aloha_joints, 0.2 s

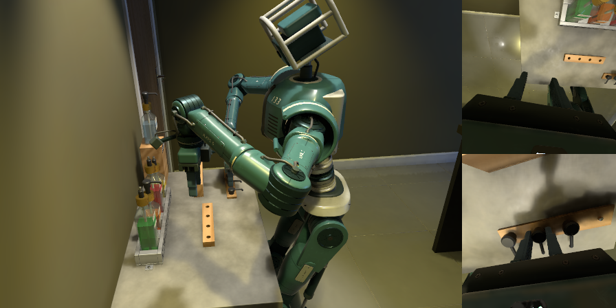R joints 80 48 -119 127 60 -66 78, 297 -180 31, 0 0 -100, 15 -99 0, 26. L joints 103 80 -79 121 105 -109 44, 338 346 331, 0 0 -100, 0 -100 0, 46. Torso joints 443. Base. Camera 168 1142 821, 8 -89 -45, -100 -8 -3
[1.789, 1.389, -1.375, 2.118, 1.830, -1.894, 0.774, 0.42, 1.394, 0.842, -2.080, 2.216, 1.049, -1.155, 1.367, 0.24, 0.443, 0.000, 0.000, 0.000]

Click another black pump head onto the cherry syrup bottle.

[1.789, 1.389, -1.375, 2.118, 1.830, -1.894, 0.774, 0.42, 1.448, 0.852, -2.084, 2.252, 1.091, -1.171, 1.369, 0.15, 0.443, 0.000, 0.000, 0.000]
